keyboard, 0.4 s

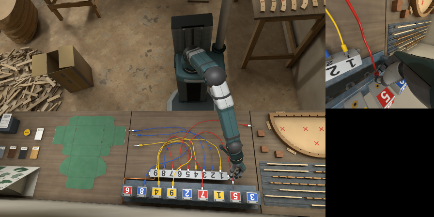R 220 1235 64, -40 57 -72, 84 54 -4, 1, tips 14 36 125, 16 60 126, 7 45 63. Base. Camera 1388, -13 92 37, 99 14 0

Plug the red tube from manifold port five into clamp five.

> a4 r3 s4 e1 x1 thumb -1 3 0 index 0 -3 -2
